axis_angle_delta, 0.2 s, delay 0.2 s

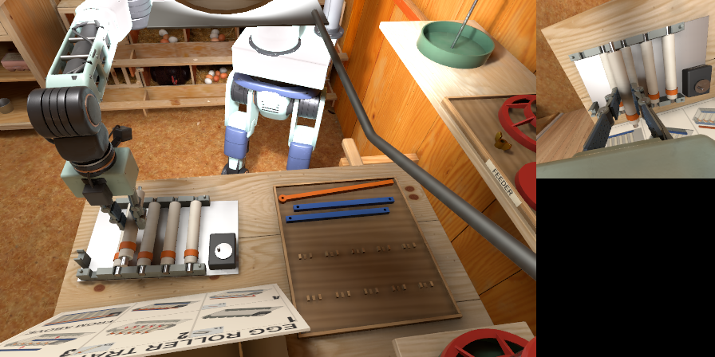R 622 -130 92, 0 1 -100, -36 93 1, 24. Base. Camera 871 215 662, -60 -15 -78, -29 96 4

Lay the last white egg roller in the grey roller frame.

position: 2.0 -7.1 -1.5; rotation: -0.51 -0.15 -0.84 1.0; gripper: 2.0
base: 0.0 0.0 0.0
